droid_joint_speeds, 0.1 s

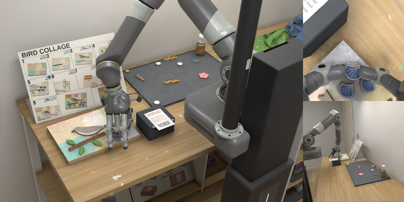R joints -7 49 40 116 -47 53 -76, 343 281 46, -28 -10 -95, -63 77 10, 20, tips 0 -24 158, 30 105 171, 0 18 160, -30 106 170. Torso joints 848. Base. Camera -720 960 1136, 64 -48 -60, -58 -81 3

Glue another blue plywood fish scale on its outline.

[-0.01, 0.04, -0.04, 0.00, 0.02, -0.08, 0.13, 0.97, 0.000, 0.000, 0.000, 0.000, 0.000, 0.000, 0.000, 0.000, 0.000, 0.000, 0.000, 0.000, -0.001, 0.000, 0.000, 0.00]
